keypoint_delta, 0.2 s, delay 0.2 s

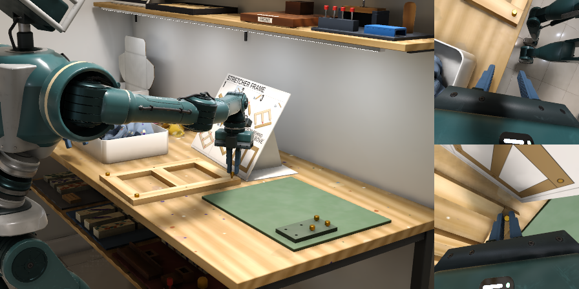R 54 603 1820, -2 100 -4, 96 1 -28, 12. L -447 556 1936, 29 91 -30, -73 0 -69, 50. Base. Camera 1445, 0 28 96, 100 -1 0

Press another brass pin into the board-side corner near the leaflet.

R493499477524499535501498542 L500500500 B500500500
